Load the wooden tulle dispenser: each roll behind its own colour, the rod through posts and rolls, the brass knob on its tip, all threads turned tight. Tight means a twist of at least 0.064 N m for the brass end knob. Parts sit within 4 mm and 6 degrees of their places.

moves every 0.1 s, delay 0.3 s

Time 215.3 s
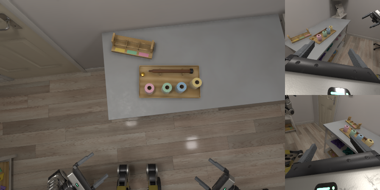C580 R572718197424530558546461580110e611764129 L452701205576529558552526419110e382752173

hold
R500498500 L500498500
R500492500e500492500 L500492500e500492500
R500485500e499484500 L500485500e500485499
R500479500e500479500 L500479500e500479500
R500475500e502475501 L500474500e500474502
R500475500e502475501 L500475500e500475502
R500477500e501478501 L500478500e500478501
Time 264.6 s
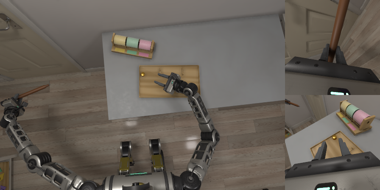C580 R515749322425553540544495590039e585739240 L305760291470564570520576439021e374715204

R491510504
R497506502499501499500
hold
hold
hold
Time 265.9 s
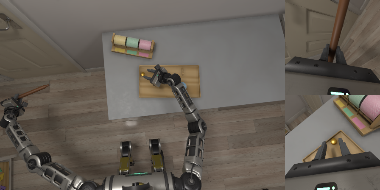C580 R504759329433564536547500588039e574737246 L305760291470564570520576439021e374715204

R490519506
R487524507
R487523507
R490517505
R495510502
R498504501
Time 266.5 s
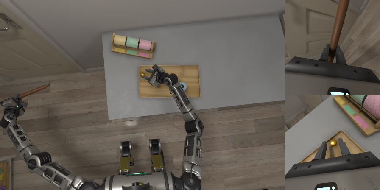C580 R499767331432564536547500588039e568738247 L305760291470564570520576439021e374715204

hold
R500500500
R501500500500500500482
hold
hold
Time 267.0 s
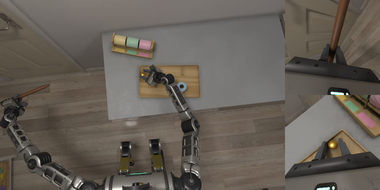C580 R497771332432564536547500588039e566739247 L305760291470564570520576439021e374715204

hold
R500500500500500500494
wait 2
R500491500 L504498499501498497500
R500480500 L510496496501497494500
R501466499 L519491491502495491500
R503458497500501500500 L528488488502493489500
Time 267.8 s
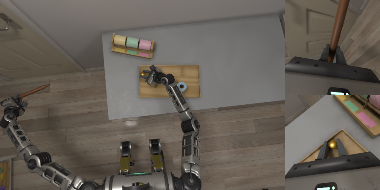C580 R497769332432564536547500588027e566738248 L306760291470564570522576439021e373715202

R512456489500503500500 L538485485502492486500
R522461479500506500500e532499490 L545483483503491484500
R528468473500507501500 L551480481504490482500
R528476472500507501500 L555477479504489480500
R524484477500506500500 L559476478504489479500
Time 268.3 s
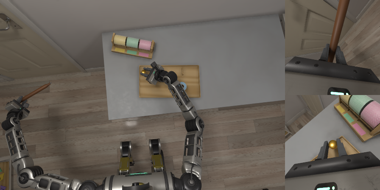C580 R501750329434565538550500586027e576734247 L320754285475567569543572446021e367707182

R518490483500504500500 L561475478504488479500
R509495491499502500500 L559476478504488479500
L556476480504488479500
R500500500500500500500 L545481484504490482500
L530487489503493486500
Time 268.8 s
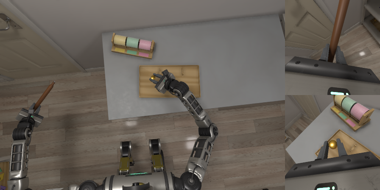C580 R514740317438564546560500580027e589734240 L351742273484569570576554464021e368697162

L516493495502496491500
hold
hold
hold
hold
